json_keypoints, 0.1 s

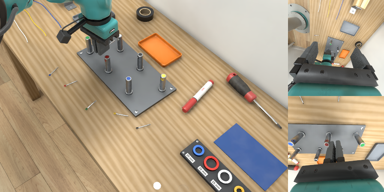R 681 149 84, 0 0 -100, -22 98 0, 4. L 674 358 296, 0 1 -100, 99 17 0, 94. Camera 408 -373 645, 38 45 -81, 79 -61 2
{"right": {"points": [681.5, 149.7, 204.4, 684.1, 137.2, 84.4, 678.8, 161.1, 84.3]}, "left": {"points": [674.0, 357.1, 415.7, 729.9, 367.3, 295.6, 617.5, 348.5, 295.7]}}

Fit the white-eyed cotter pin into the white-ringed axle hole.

{"right": {"points": [690.9, 158.6, 193.3, 693.6, 148.3, 73.4, 689.0, 168.0, 73.3]}, "left": {"points": [674.0, 357.4, 415.6, 729.9, 367.6, 295.5, 617.4, 348.7, 295.7]}}
